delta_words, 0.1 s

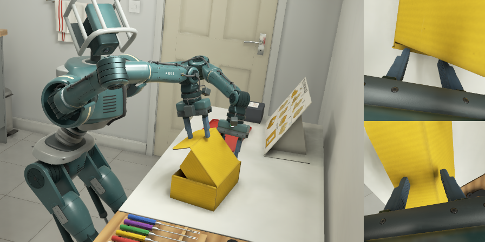R 114 610 1508, 27 95 -13, 86 -30 -41, 55. L 236 713 1596, -11 96 -24, -91 0 42, 50. Base. Camera 1609, 3 35 94, 100 -9 0

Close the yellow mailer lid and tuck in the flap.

R right 12 down 22 near 7 tipaway 0 close 1 L down 2 tipaway 0 open 1
